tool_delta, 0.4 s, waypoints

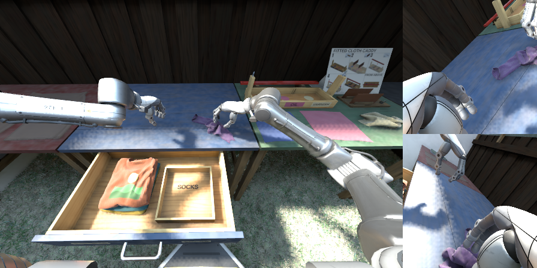R 96 429 502, -27 96 11, -81 -28 51, 35, tips 14 26 134, 25 76 135, 7 77 135, -11 78 132. L -200 393 486, 4 99 10, -36 11 -93, 35, tips 14 -25 135, 25 -76 136, 6 -76 135, -12 -77 132. Base. Head 0 45. Camera 1302, 0 71 70, 100 0 0

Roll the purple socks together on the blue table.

R499486528490500502495t500505499i500497499m500499500r500498500 L500500501500500500501t500500500 B500500500 E499500
